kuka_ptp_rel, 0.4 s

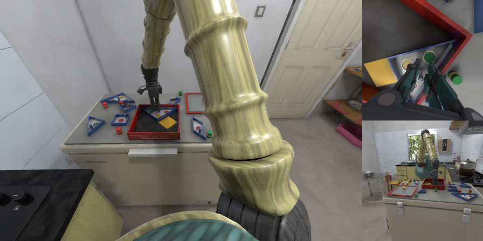R joints 146 9 -13 102 -1 -42 -77, 725 -410 916, 0 0 -100, 88 -47 0, 18. Torso joints 528. Base. Head -43 40. Camera 113 -58 1386, 56 -52 -64, -68 -74 0

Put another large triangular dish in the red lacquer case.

PTP_REL {A1 -1.55, A2 -3.78, A3 -0.65, A4 -8.55, A5 5.30, A6 -8.14, A7 9.74}
GRIP(28.2)
SET_torso({t1 -1.0})
